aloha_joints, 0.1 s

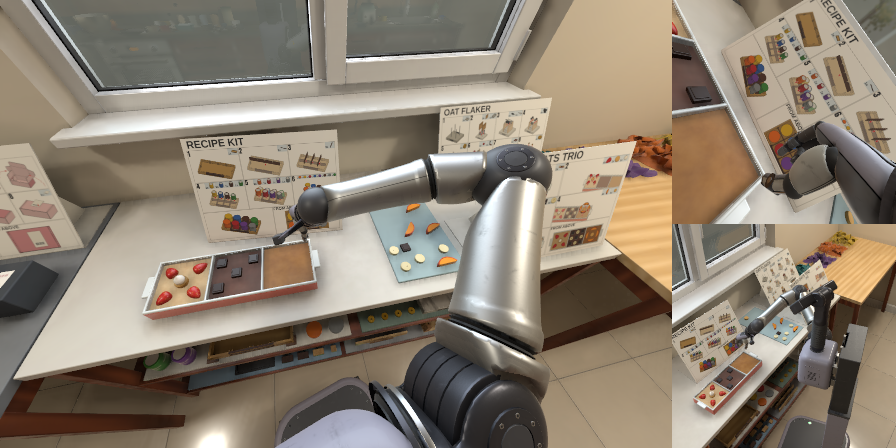R joints 126 48 49 120 -115 -54 78, 502 -113 98, 1 0 -100, 100 4 1, 17, tips 12 19 105, 13 60 106, 5 37 62, -8 34 55. Torso joints 657. Base. Head -26 49. Camera 121 -35 567, 59 -28 -76, -43 -90 0
[2.206, 0.843, 0.851, 2.095, -1.999, -0.937, 1.358, 0.21, 0.012, 0.019, 0.105, 0.013, 0.060, 0.106, 0.005, 0.037, 0.062, -0.008, 0.034, 0.055, 0.657, 0.000, 0.000, 0.000, -0.446, 0.857]

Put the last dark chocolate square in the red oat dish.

[2.306, 1.086, 0.752, 2.169, -1.993, -0.928, 1.160, 0.21, 0.012, 0.019, 0.105, 0.013, 0.060, 0.106, 0.005, 0.037, 0.062, -0.008, 0.034, 0.055, 0.657, 0.000, 0.000, 0.000, -0.447, 0.857]
